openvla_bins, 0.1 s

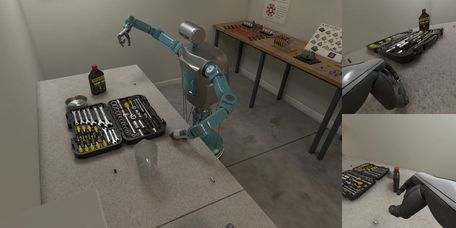R -358 -548 1938, 31 95 1, -86 29 -42, 21, tips 15 22 124, 15 72 125, 6 44 74. L 44 148 1449, -8 46 89, 100 6 5, 13, tips 17 -27 106, 17 -67 108, 7 -43 74. Base. Camera 1807, 1 -82 -57

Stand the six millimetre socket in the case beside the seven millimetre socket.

128 128 128 128 128 128 54 128 128 128 128 128 128 128 128 128 128 128 128 114 132 131 35 128 128 128 128 128 128 128 128 128 128 128 128
